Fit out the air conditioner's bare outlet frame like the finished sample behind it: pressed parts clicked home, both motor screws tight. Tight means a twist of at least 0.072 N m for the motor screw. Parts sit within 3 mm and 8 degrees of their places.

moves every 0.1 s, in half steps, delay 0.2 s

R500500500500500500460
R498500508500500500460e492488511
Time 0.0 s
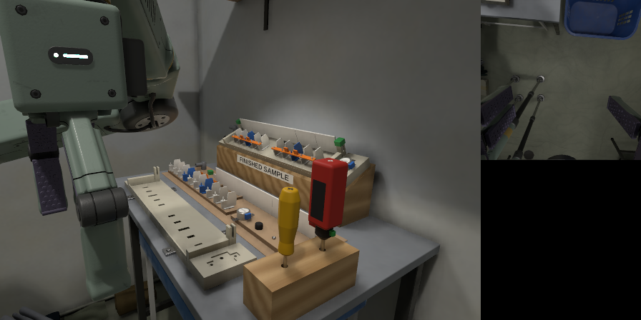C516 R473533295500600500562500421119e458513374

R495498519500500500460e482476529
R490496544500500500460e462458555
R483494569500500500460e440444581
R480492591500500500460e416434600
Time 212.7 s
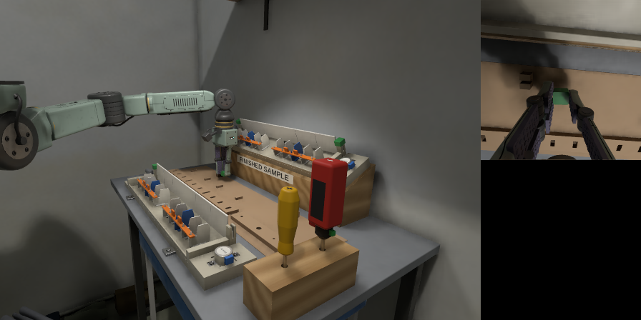C516 R485575489500600501566501425021e397523467

R509470406498466501500
R509480401498464501500
R510486398498462501500
R512490395497460499500
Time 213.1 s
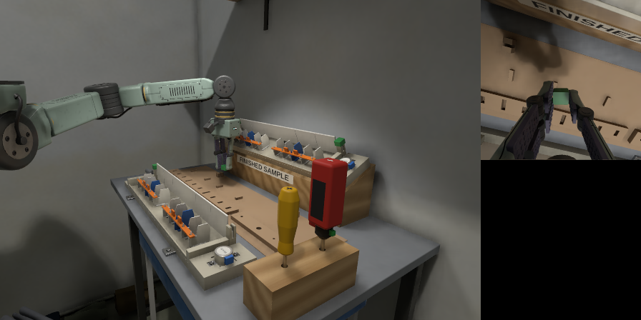C516 R486569472500600501581501441021e397518466

R511494397497462499500
R510494398498462501500
R510492398498462501500
R511492400500462500500
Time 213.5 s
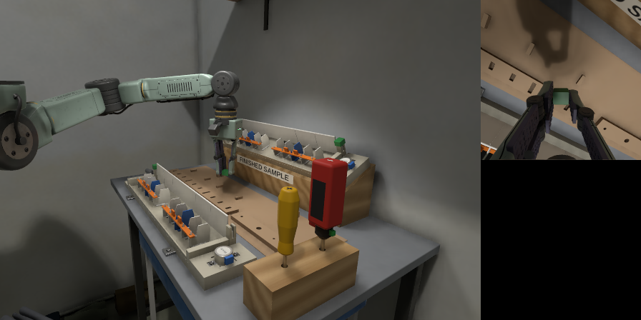C516 R489567448500600501595500468021e400515465

R511492397500462500500
R511492397498462501500
R510494398497462499500
R510492398499462498500
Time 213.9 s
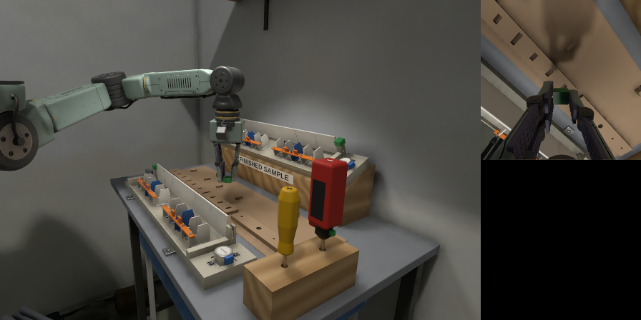C516 R491566430500600501600501491021e407511462

R510492398499462498500
R510492398498462501500
R510492398498462501500
R511492400498462501500
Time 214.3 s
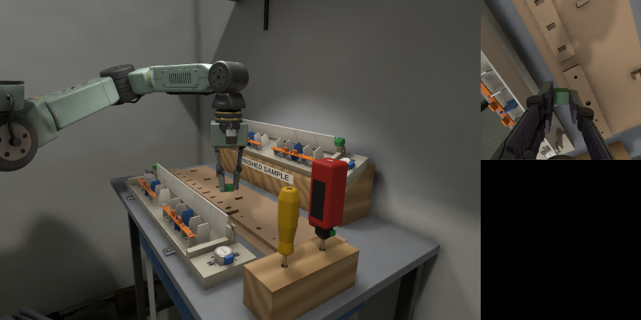C516 R493564409500600501598500518021e417506458

R509492401499462498500
R510494403499464498500e560498464
R509502410500466500500e563520469
R507512427498472501500
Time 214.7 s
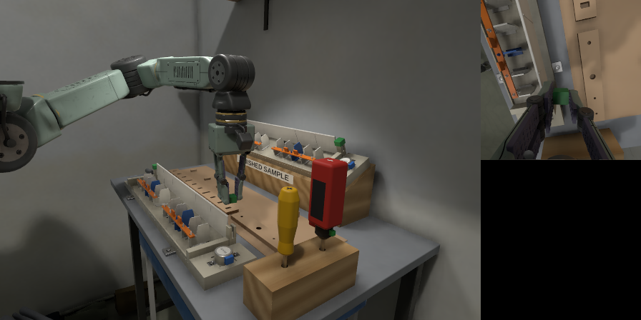C516 R495562386500600500589500546021e428501450

R505520456500482500500
R501522481
R500516496
R500508500
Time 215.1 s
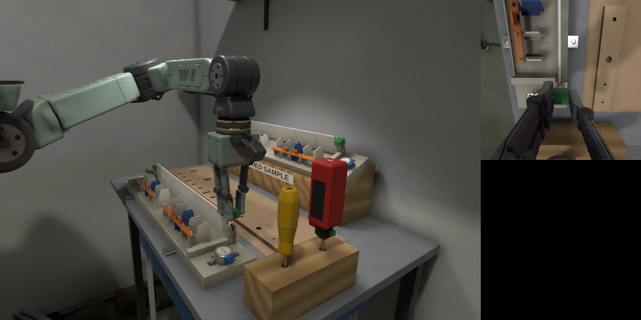C516 R496566378500600501583500556021e436504446

hold
hold
R497502506
R492506511500502500500
R494512510
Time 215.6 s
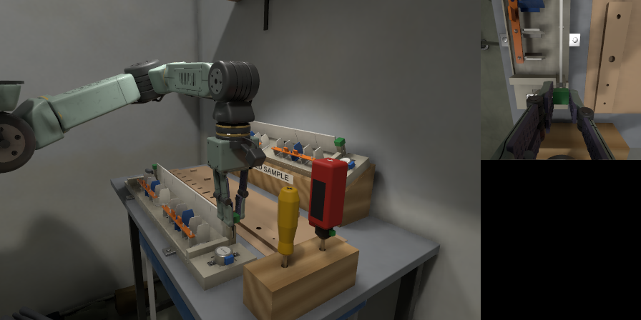C516 R496567378500600500583500555021e436505446

R498518505
R500524500
R499526498
R499530498
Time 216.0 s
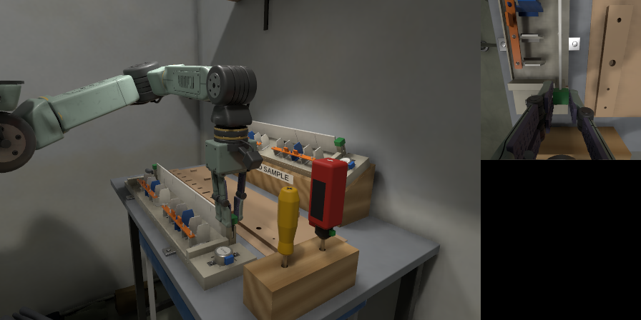C516 R495570380500600500584500555021e435506448

R500538500
R500540500
hold
hold
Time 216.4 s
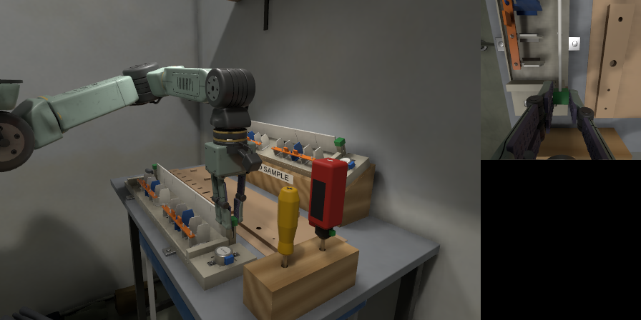C516 R495570380501600500584499555021e435507448

R501536497
R501526497
R501514497
R501508497
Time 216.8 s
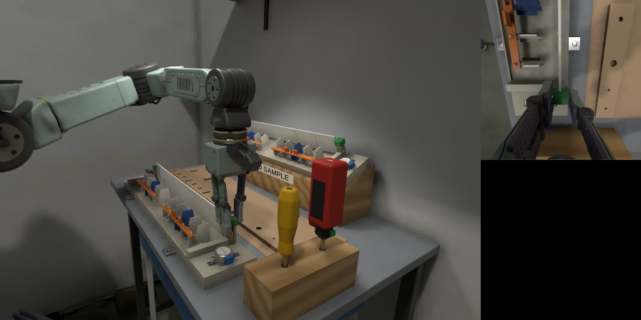C516 R495570380500600500584500555021e435507448

R501506497
hold
R500500500
hold
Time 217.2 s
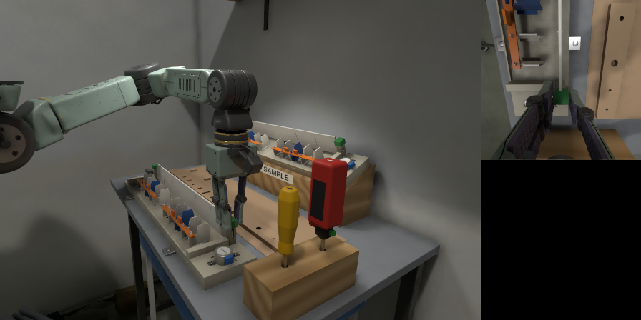C516 R495571380500600501584500555021e435506447

hold
hold
R500490500
R500480500
R504480495
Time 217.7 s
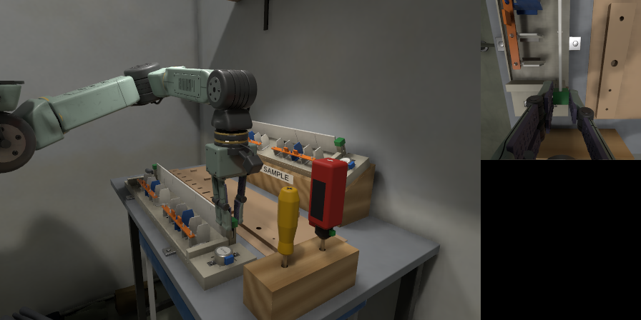C516 R495570380500600500584500555021e435506447

R506488490
R505496493
hold
hold
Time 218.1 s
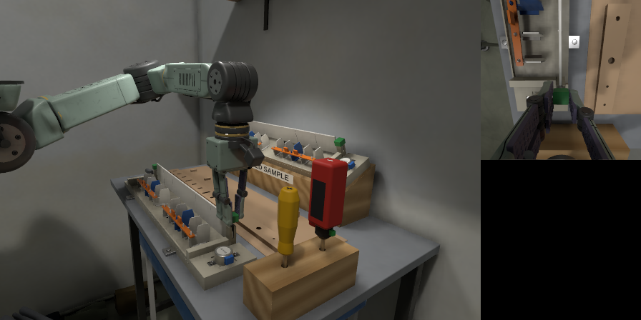C516 R496567378500600500584500555021e436505446

hold
R497504504500498500500
R493508508
R495514507
R497520504
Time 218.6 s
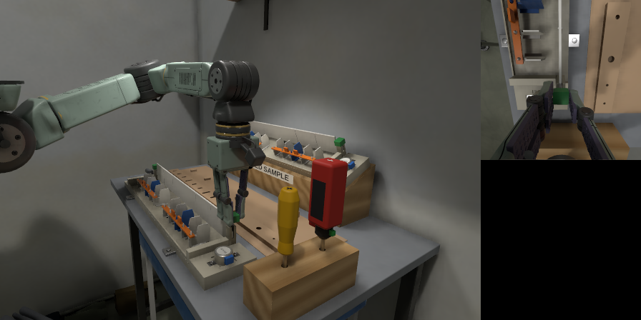C516 R495567379500600500583500555021e435505447

R500524500
R500526500
R500526500
R500530500
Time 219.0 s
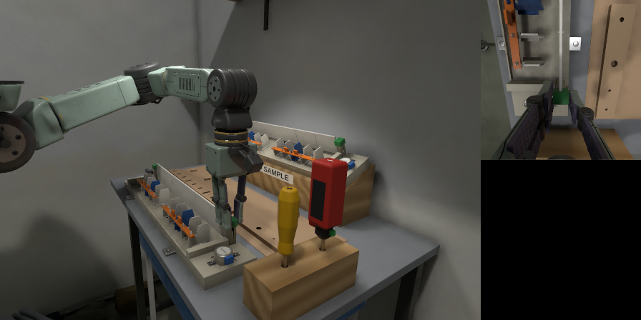C516 R495571380500600500583500555021e436506447

R500532500
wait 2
R501528502
R501518502
R500504500
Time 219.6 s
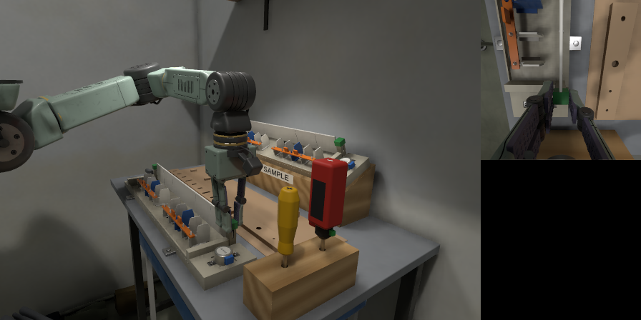C516 R495571380500600501583499556021e436507447

R500498500
R500496500
R500494500
hold
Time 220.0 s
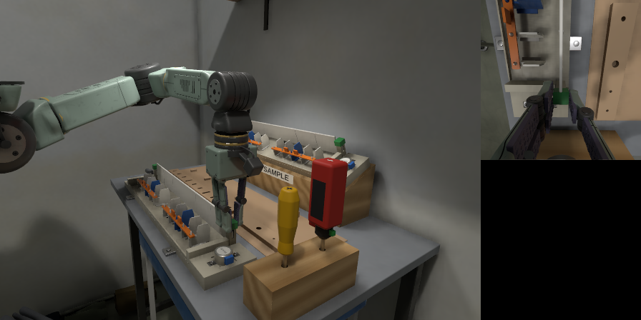C516 R495571380500600501583500556021e436506447

hold
R500498500
R500500500499500498510
R500500500500500500507
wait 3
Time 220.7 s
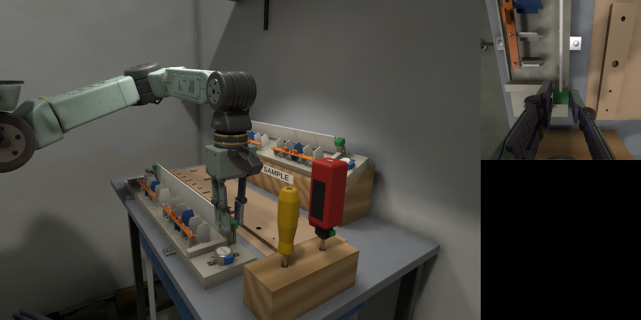C516 R495571380500600501583500556028e436506447

hold
R500490500
R500476500
R500450500
R500428500500500500540
R501412502500500500540
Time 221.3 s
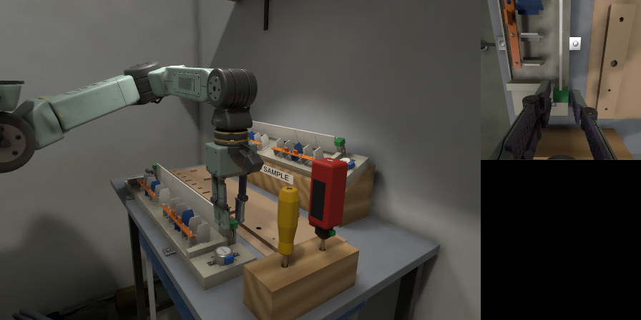C516 R495568380500600501583500555028e435504447

R500412500500500500540
R500412500500500500537
R499420498
R500438500
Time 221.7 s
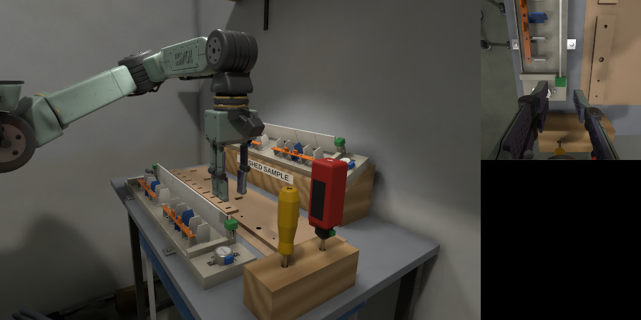C516 R495548380500600500583500556048e433496445

R500462500
R500484500
hold
hold
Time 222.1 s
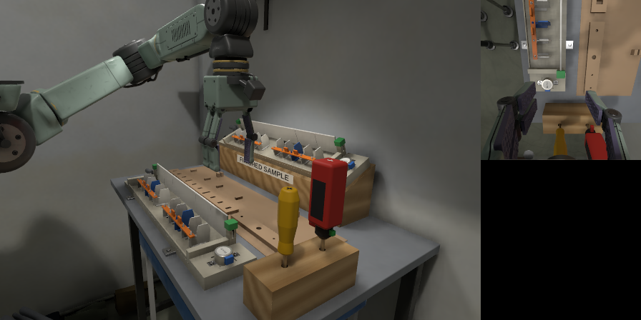C516 R495539380500600500583500555069e432492443

hold
hold
hold
hold
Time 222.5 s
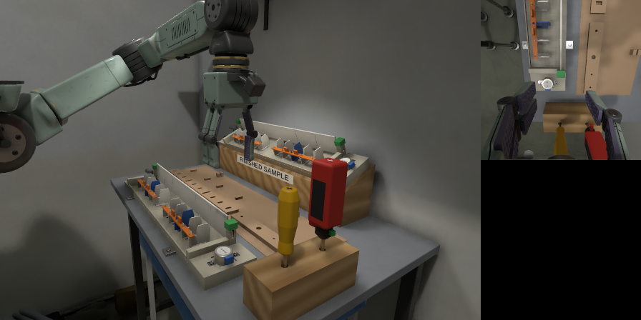C516 R495539380500600501583500555069e432492443

hold
hold
hold
hold
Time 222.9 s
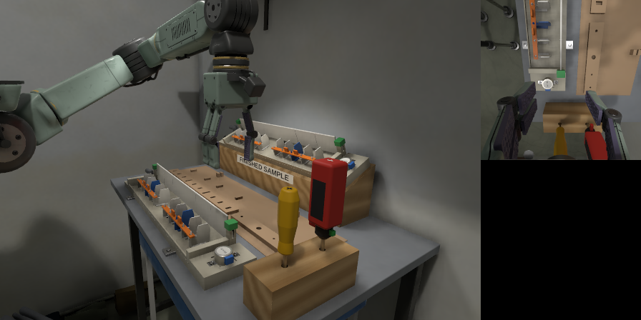C516 R495539380500600501583500555069e432492443

done
